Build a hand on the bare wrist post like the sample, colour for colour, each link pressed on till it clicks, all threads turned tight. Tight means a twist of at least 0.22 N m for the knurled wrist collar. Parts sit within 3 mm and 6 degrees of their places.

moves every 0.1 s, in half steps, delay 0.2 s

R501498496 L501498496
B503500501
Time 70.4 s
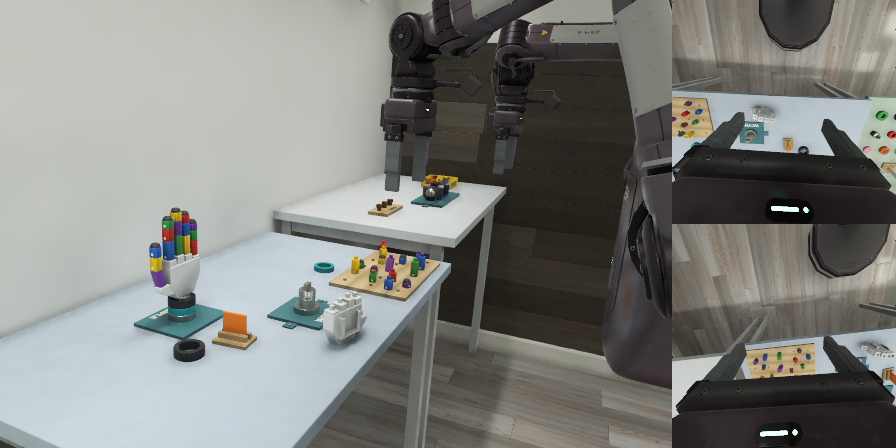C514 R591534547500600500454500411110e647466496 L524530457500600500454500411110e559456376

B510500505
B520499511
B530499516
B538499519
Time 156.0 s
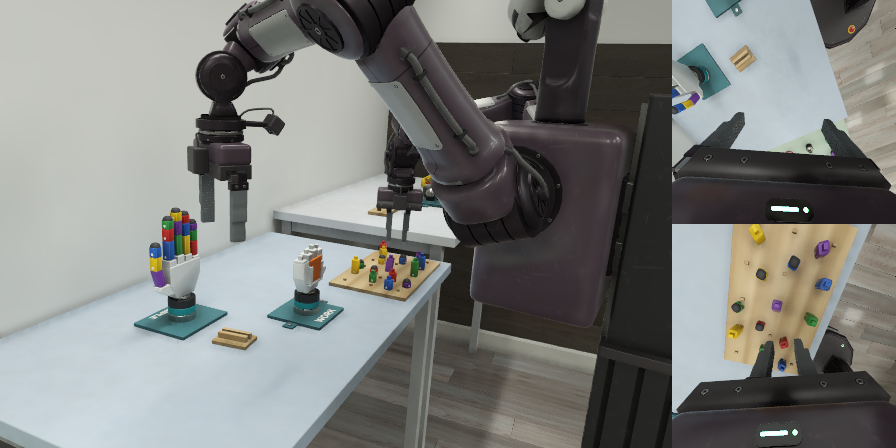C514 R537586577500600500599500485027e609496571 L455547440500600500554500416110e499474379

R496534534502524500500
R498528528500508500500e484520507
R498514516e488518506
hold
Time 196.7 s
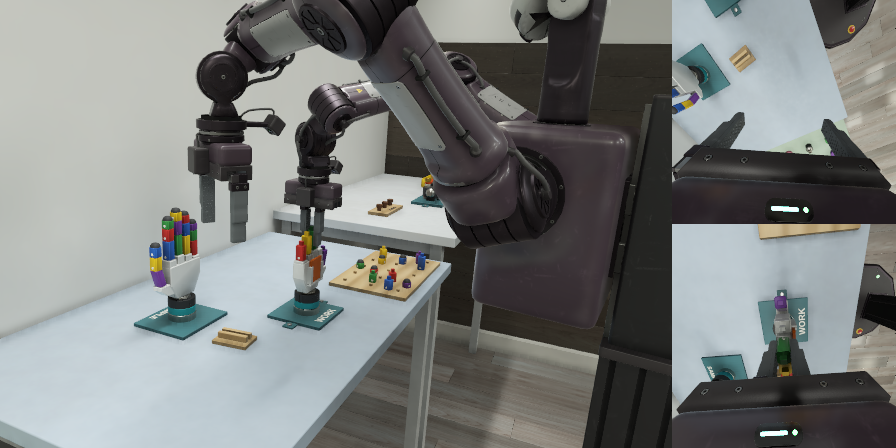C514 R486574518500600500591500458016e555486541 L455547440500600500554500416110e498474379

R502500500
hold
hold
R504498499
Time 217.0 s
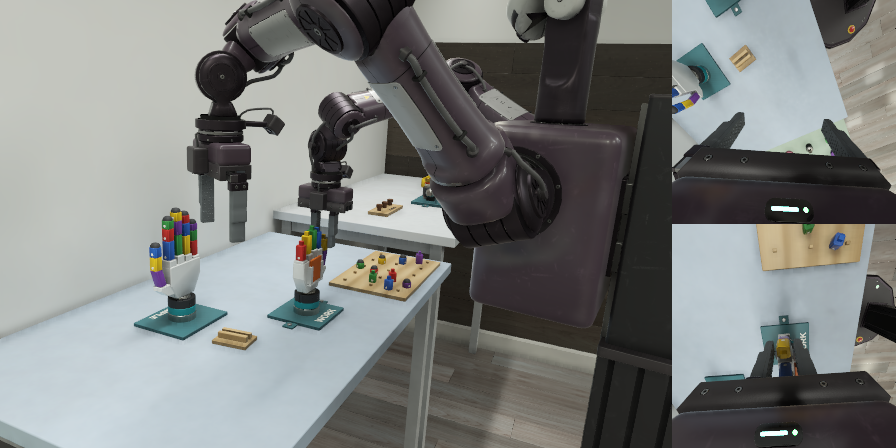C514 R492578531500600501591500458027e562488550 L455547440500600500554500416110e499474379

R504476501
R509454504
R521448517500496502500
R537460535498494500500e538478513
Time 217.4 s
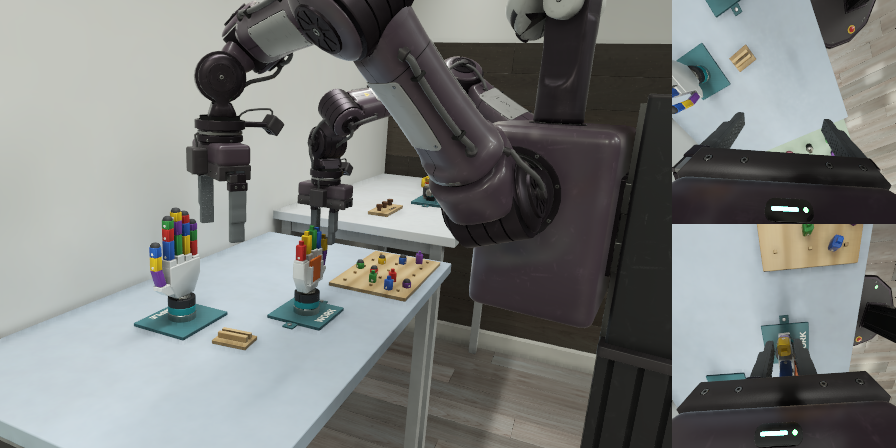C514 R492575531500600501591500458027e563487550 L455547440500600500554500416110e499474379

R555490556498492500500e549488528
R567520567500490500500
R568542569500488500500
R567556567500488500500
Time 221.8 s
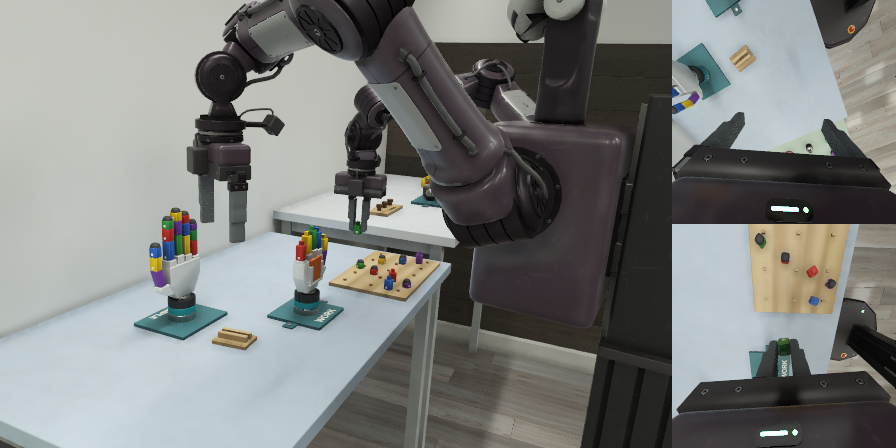C514 R510571546500600501595500468017e582485560 L455547440500600500554500416110e499474379

R444454424500506502500e445470434
R442462421500506500500e439486435
R441474419500506500500e436496432
R443488419500506500500e441494425
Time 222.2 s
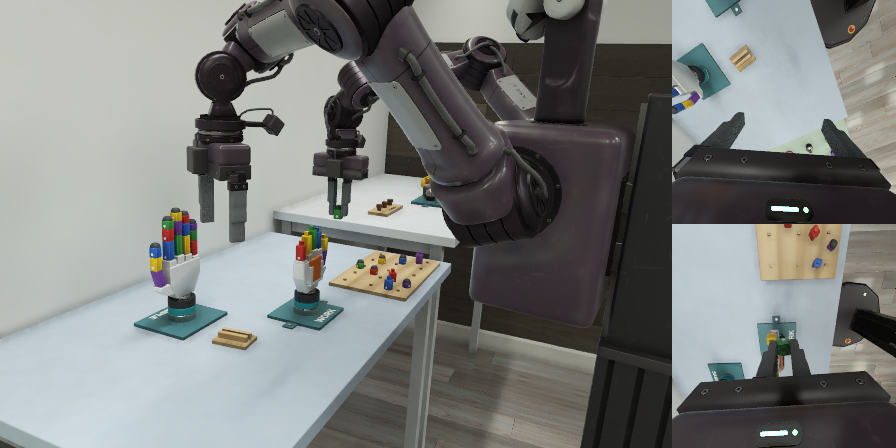C514 R498559530500600500593500462017e571476546 L455547440500600500554500416110e499474379

R449510429500504502500e447506437
R458530443500502502500e451522456
R475540466
R491536486
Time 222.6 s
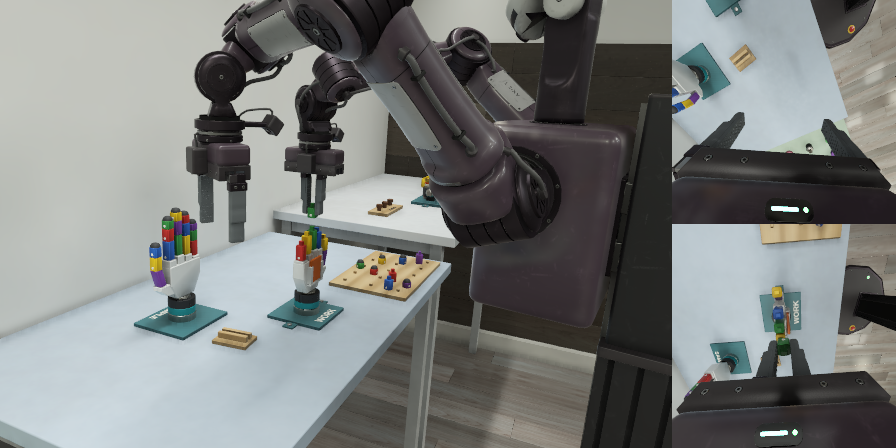C514 R485557512500600501591500459017e559475531 L455548440500600500554500416110e499474379

R500522498
R504506501
hold
hold
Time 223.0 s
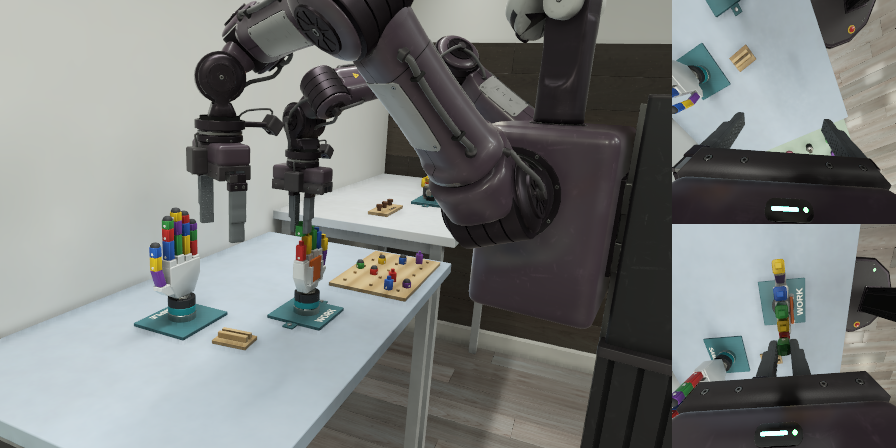C514 R480565508500600500591500458017e554480529 L455547440500600500554500416110e499474379

hold
hold
hold
R505498503
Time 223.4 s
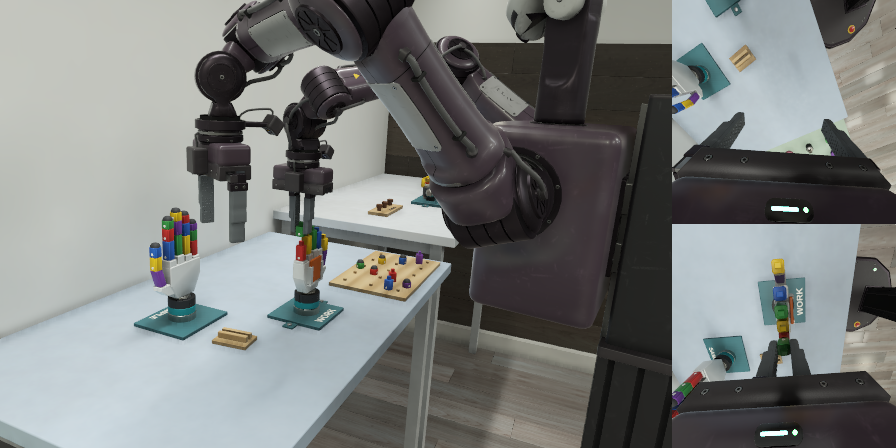C514 R481565507500600500591500458017e554480529 L455547440500600500554500416110e499474379

hold
hold
hold
R502508500
R504514499
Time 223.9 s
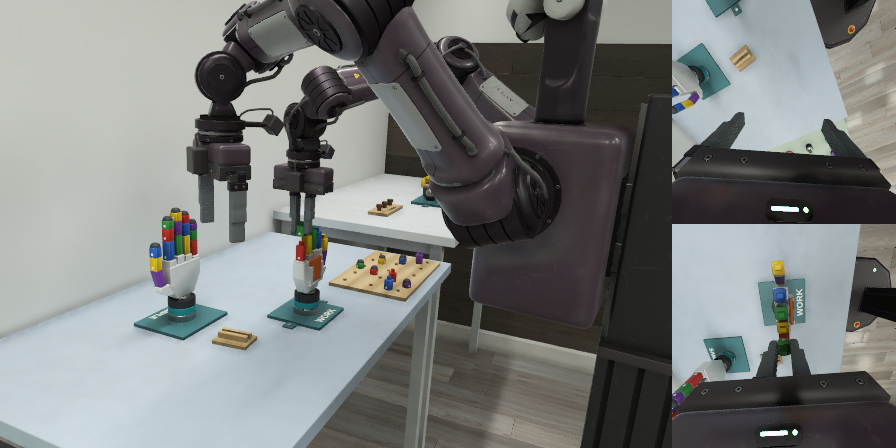C514 R481564508500600500591500458017e554479530 L455547440500600500554500416110e499474379

R504514499
R502510500
R502508500
R504508501
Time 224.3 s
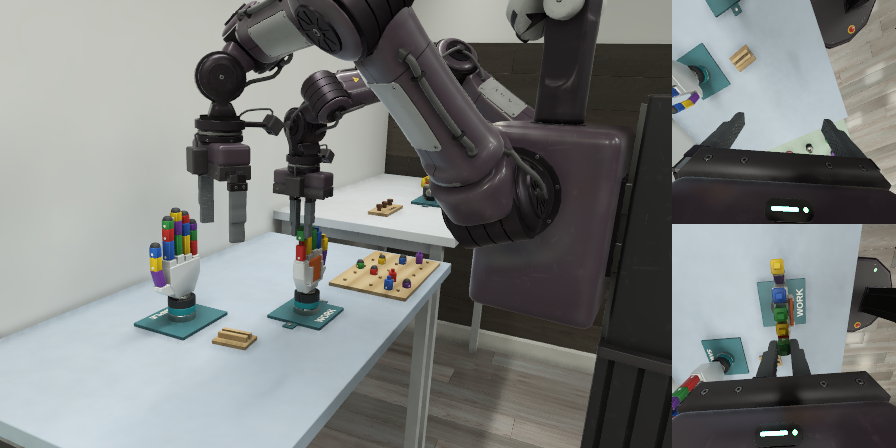C514 R481567508500600500591500458017e553481530 L455547440500600500554500416110e499474379

hold
hold
hold
R502508500
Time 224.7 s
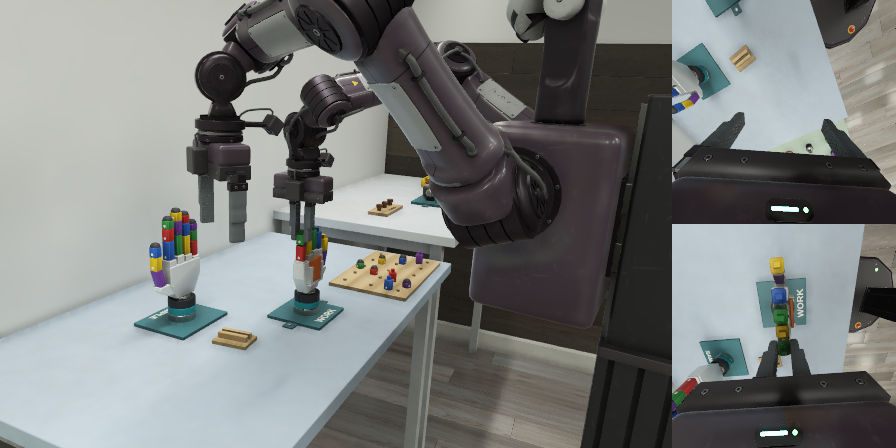C514 R481569508500600500591500458017e553482531 L455547440500600500554500416110e499474379

R502518500
R504524501
R504530501
R504532501
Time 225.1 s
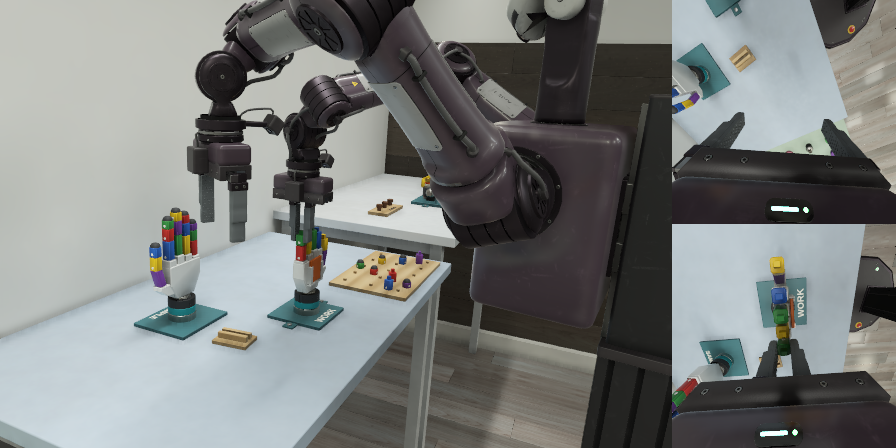C514 R481569508500600500591500458017e552482531 L455547440500600500554500416110e499474379

hold
hold
hold
R503514503500500498510
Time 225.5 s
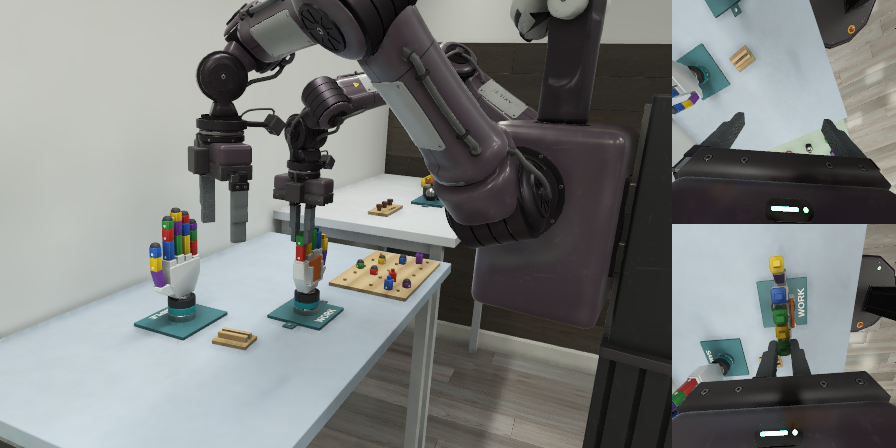C514 R481570508499600500591501458017e552482531 L455547440500600500554500416110e498474379

R503502503
R503500503
hold
R504496499
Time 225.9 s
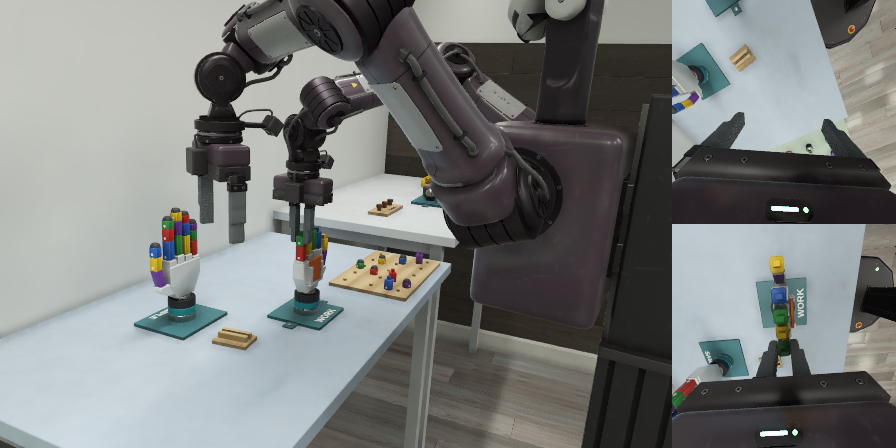C514 R481570508500600500591500458022e552482531 L455548440500600500554500416110e498474379

hold
hold
hold
hold
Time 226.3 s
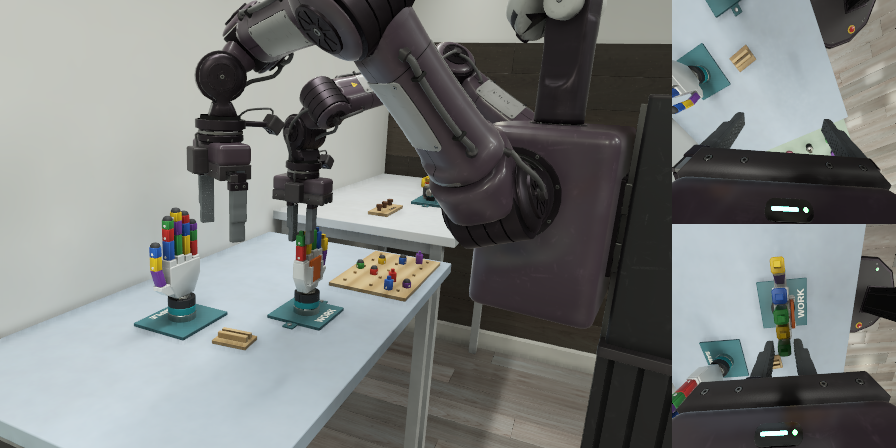C514 R481570508500600500591500458027e552482531 L455547440500600500554500416110e499474379

R504500501
hold
hold
hold
R504476501
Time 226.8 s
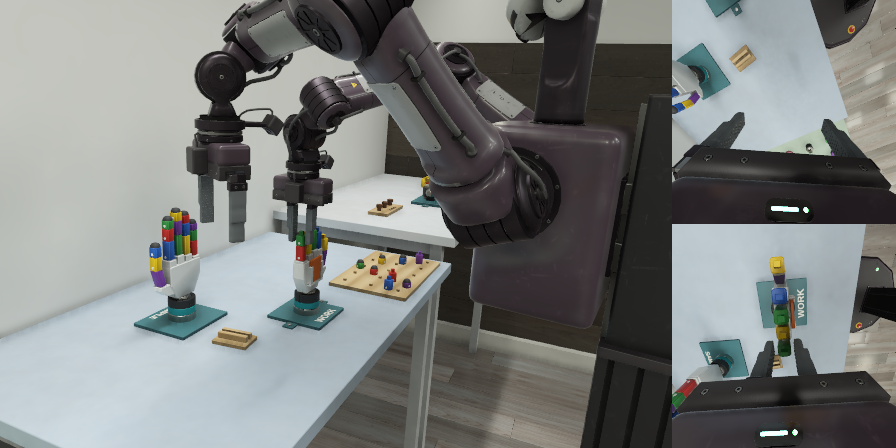C514 R481570508500600500591500458027e552482531 L455547440500600500554500416110e499474379

R507452504
R521442515500504500500e525470498
R538446529500506500500
R559470548500510500500
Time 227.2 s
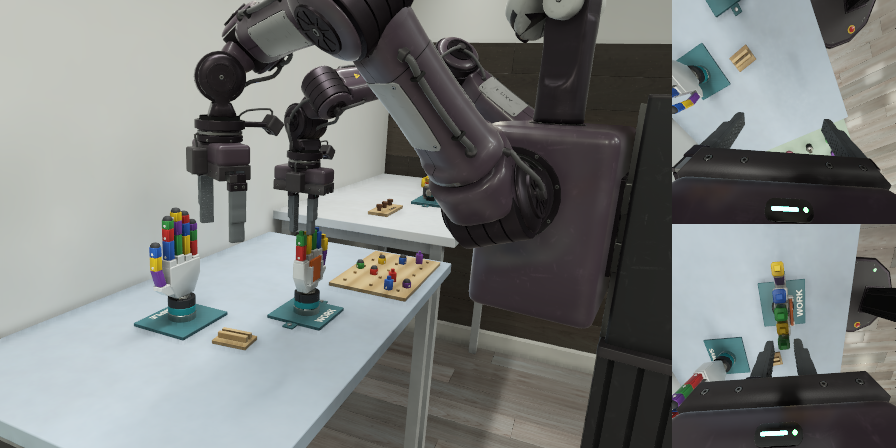C514 R482563508500600500591500458027e554480530 L455547440500600500554500416110e499474379

R572502562500512500500
R577528567500512500500
R578542565500512500500e559514567
R576552561500514500500e556520560
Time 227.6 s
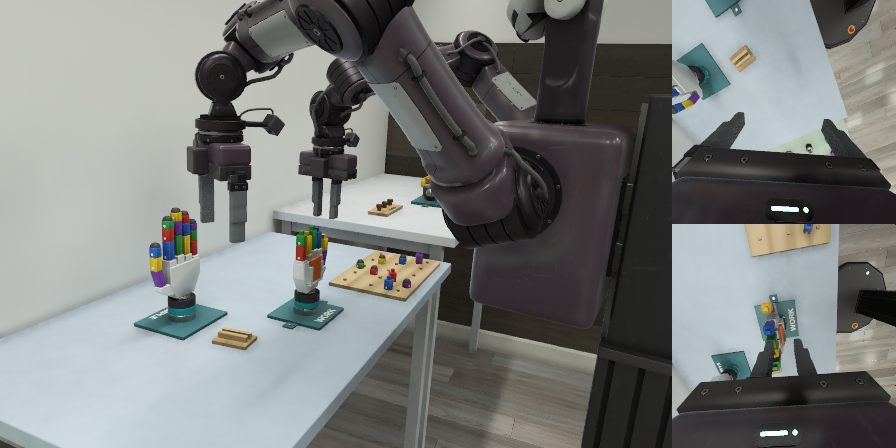C514 R494559519500600500587501451027e565475540 L455547440500600500554500416110e499474379

R573558558500514500500e553526557
R571562557500514500500e550530552
R569564559500514500500
R567568556500512498500
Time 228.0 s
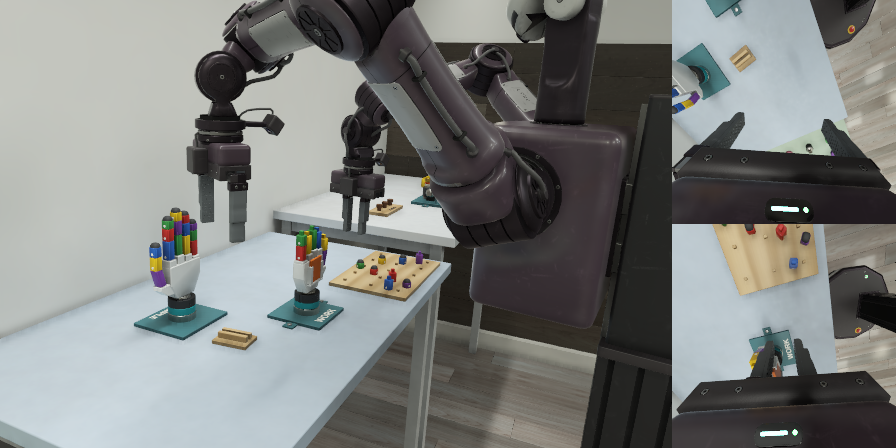C514 R510571533499600500581501442027e578480554 L455547440500600500554500416110e499474379

R566570554500512498500
R562570551500512500500e545558545
R555568545500508500500e544564543
R541556534500504500500e530554529
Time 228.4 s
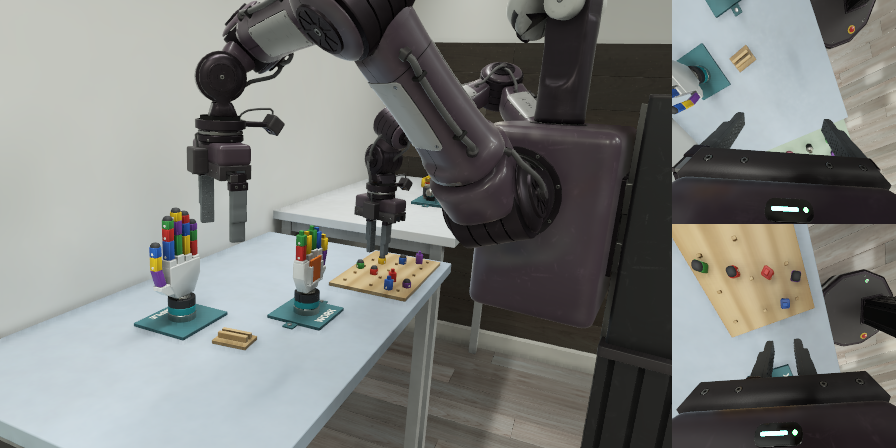C514 R524587545500600500575500434027e590488565 L455547440500600500554500416110e499474379

R528538521e519536517
R512518509
R504504501
hold
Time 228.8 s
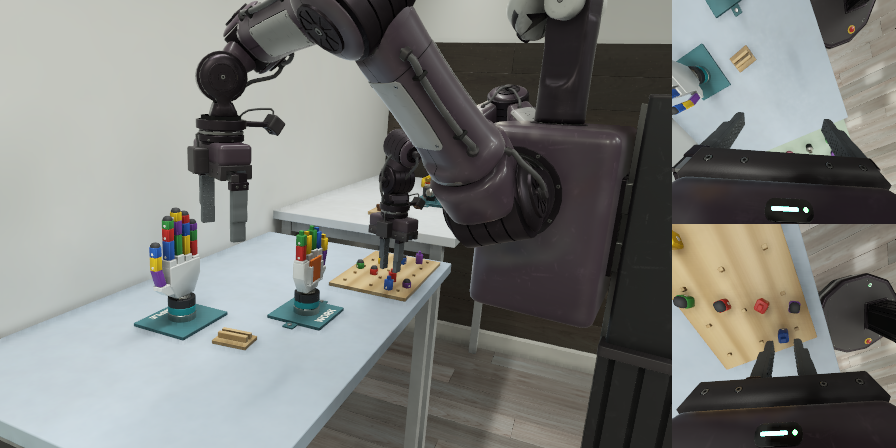C514 R532598552500600500573500432027e598499572 L455547441500600500554500416110e499474379

hold
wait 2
R500498498
R499498496
hold
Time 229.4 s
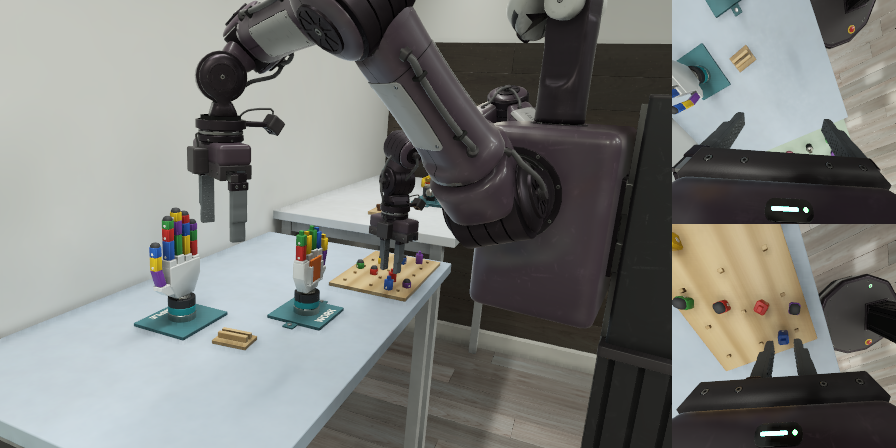C514 R532598552500600500573500432027e598500572 L455547440500600500554500416110e499474379

hold
hold
R502516500500498500500
R500530500500496500500e488522508
R500538500e488532509
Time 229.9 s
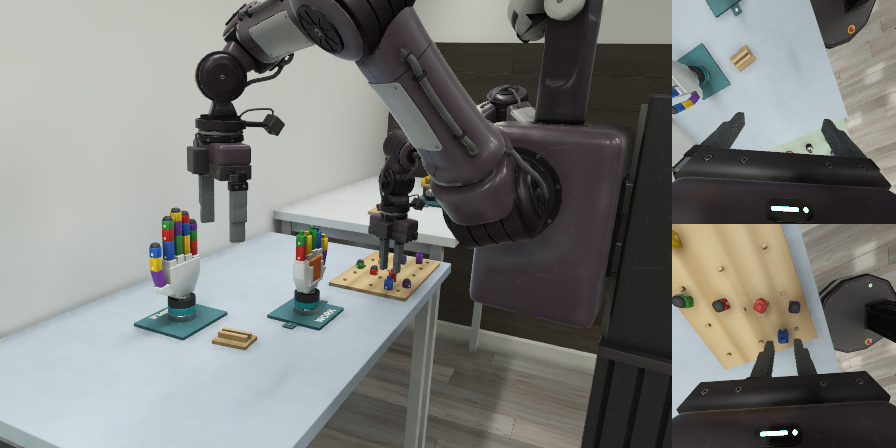C514 R532598552500600500573500432027e598500572 L455547440500600500554500416110e499474379

R502538500500498500473e488530508
R502526500
R502512498
R502504498
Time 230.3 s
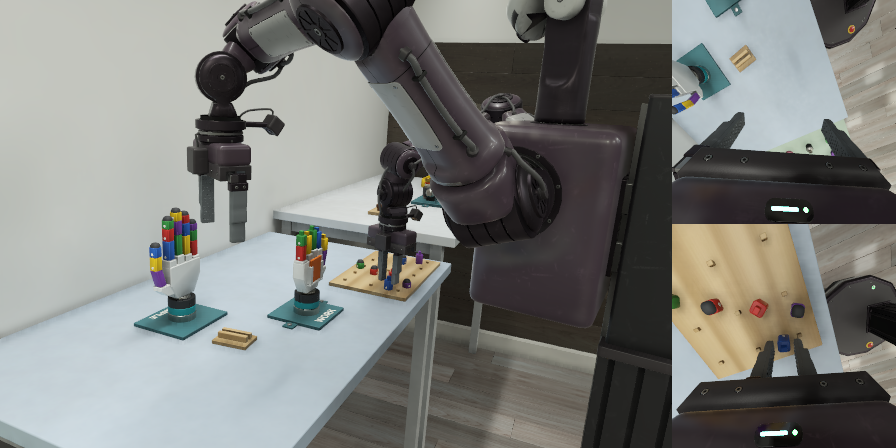C514 R532606552500600500575499434027e596505573 L455547440500600500554500416110e499474379

hold
hold
hold
hold
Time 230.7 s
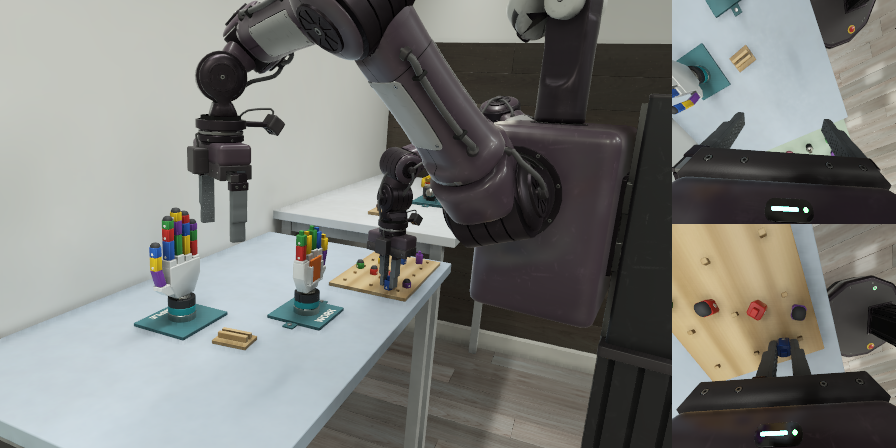C514 R532607552500600500575500434017e595506574 L455547440500600500554500416110e499474379

R500478498
R497454495
R487430487502496500500
R473414475500490500500
R460410466500488500500e467452476
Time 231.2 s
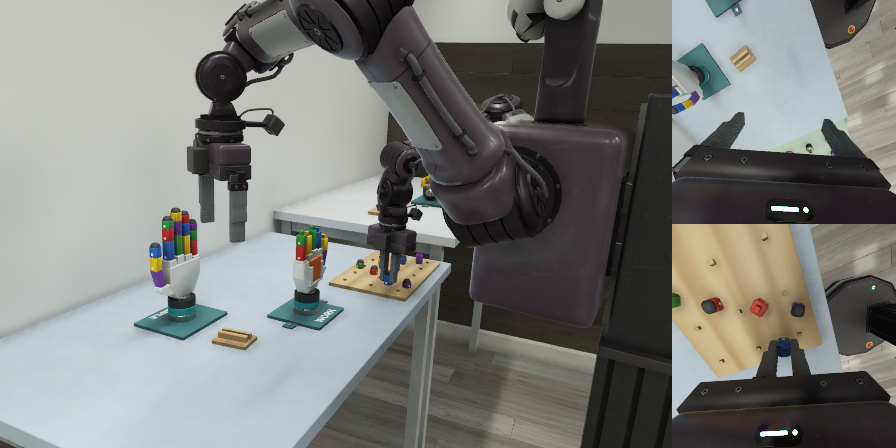C514 R531603552500600500575500434017e596505573 L455547441500600500554500416110e499474379

R450414458500488500500e454446469
R445420453500488500500e446438457
R441426452500488500500e443442452
R438432449500490500500e443446446
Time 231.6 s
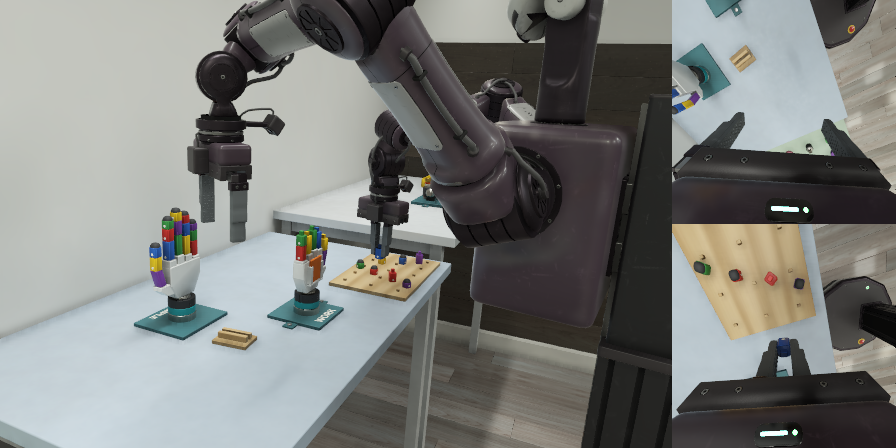C514 R523584545500600500580500440017e591495569 L455547440500600500554500416110e499474379

R436436447500490500500e442448440
R435440444500488500500e442460438
R431444443500488502500e441470435
R429450441500488502500e442468423
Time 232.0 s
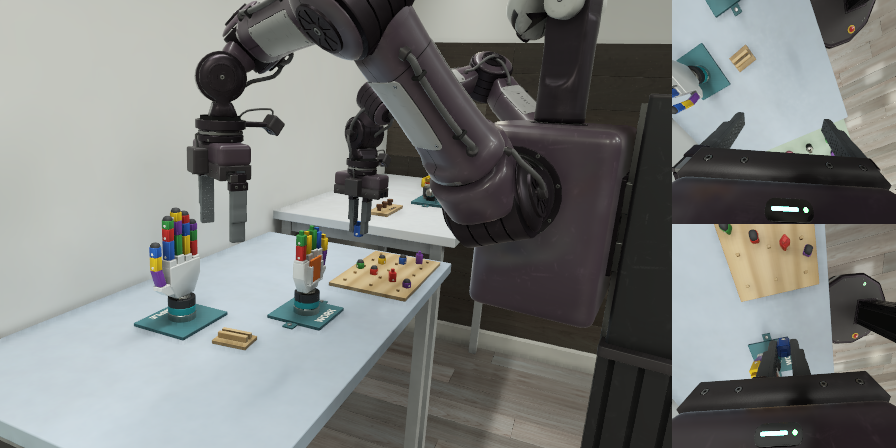C514 R509569534500600500585500447017e579482556 L455547440500600500554500416110e499474379

R427458440500488500500e439474418
R433476444500492500500e438494429
R440494449500494502500e442508442
R460514468e459516466
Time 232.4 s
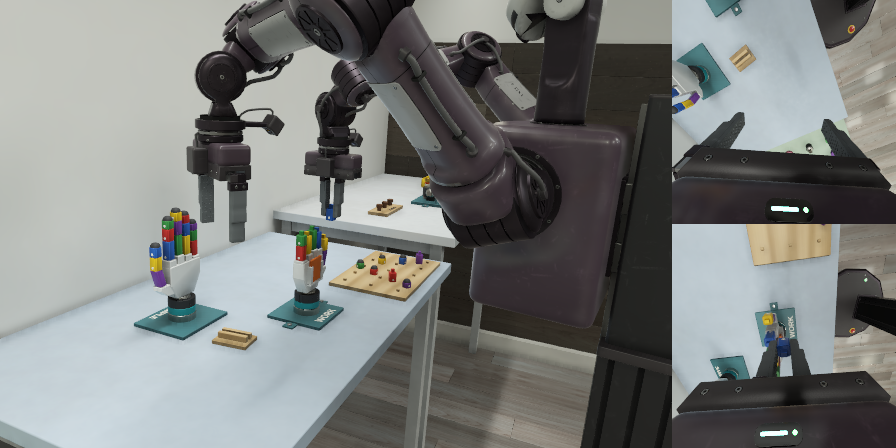C514 R493558521500600501589500455017e566475540 L455547440500600500554500416110e499474379

R481524485
R497518497
hold
hold
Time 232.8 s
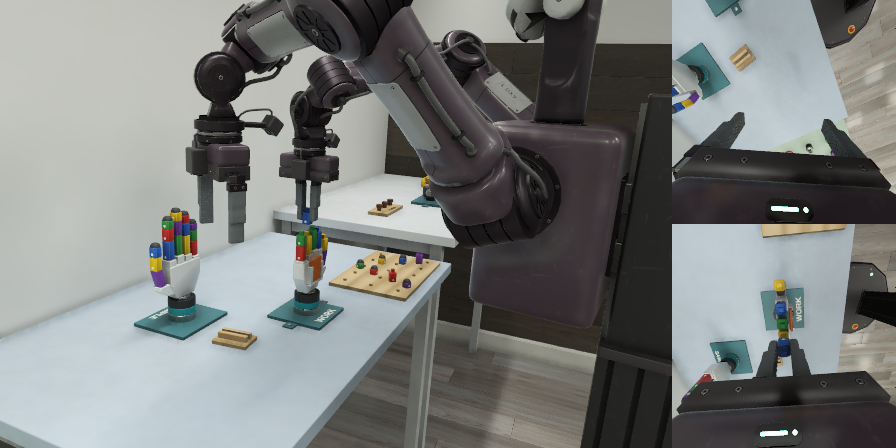C514 R483560512500600500591500458017e557477532 L455548440500600500554500416110e499474379

hold
hold
hold
R503500503
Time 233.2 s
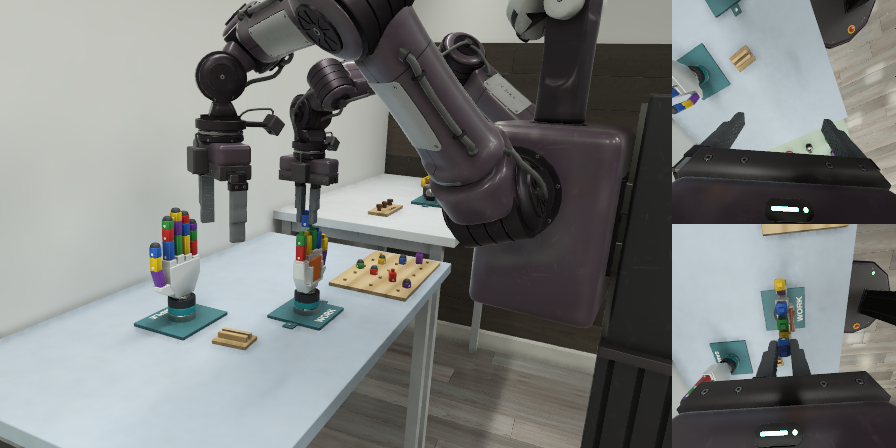C514 R483561512500600500591501458017e557477532 L455547440500600500554500416110e499474379

R505500503
hold
hold
hold
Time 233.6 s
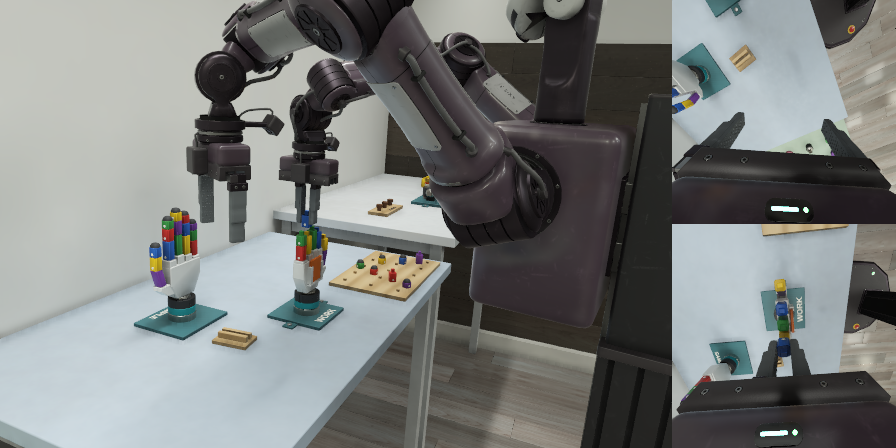C514 R483561513500600500591500458017e557477532 L455547440500600500554500416110e499474379

R504506501
R504514499
R502514498
R502510500
R504508501
